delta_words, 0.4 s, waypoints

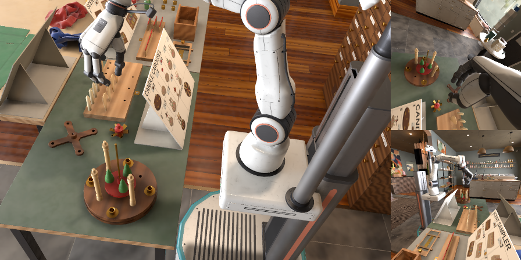R -207 722 875, 9 100 2, -67 8 -73, 32, tips 21 40 176, 33 93 177, 9 93 177, -14 57 93, -31 56 85. Base. Camera 1059, 6 74 67, 100 -9 0

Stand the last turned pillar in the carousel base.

R left 56 down 38 away 139 tipaway 2 cw 16 tipleft 2 open 1t501501500i500500500m500500500r500500500l500499499 B500500500
